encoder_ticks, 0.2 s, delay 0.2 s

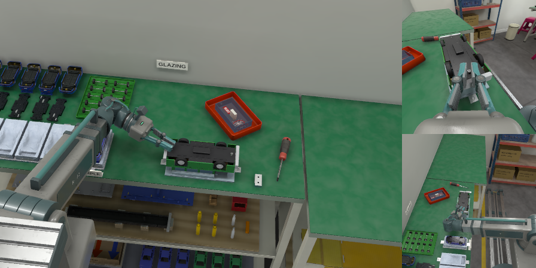R joints 9 75 42 42 -74 -97 -73, 495 -289 94, -33 -92 -23, -94 34 0, 8. Torso joints 599. Base. Camera -562 -425 1337, 67 2 -74, 9 -99 5
2148,2899,42,42,1204,946,1223,8,599,0,0,2048

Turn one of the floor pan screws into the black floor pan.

2147,2898,43,43,1200,945,1226,22,599,0,0,2048
